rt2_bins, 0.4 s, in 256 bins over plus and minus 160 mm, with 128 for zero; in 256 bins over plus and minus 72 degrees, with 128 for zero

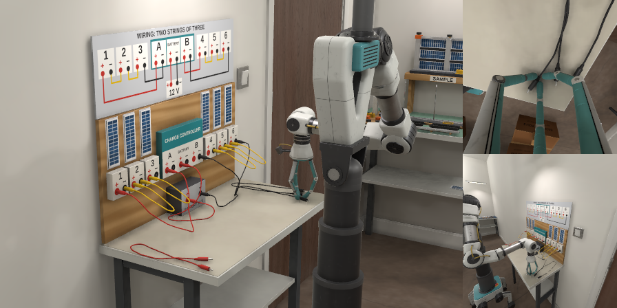R 351 -493 812, 0 0 -100, -20 -98 0, 13, tips 0 -13 199, 10 6 199, -11 7 199. Base. Camera -625 1631 1631, 49 -83 -27, -86 -51 0

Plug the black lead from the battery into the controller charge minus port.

0 128 128 129 128 128 128 242 128 126 128 124 125 128 127 128 128 128 128 128
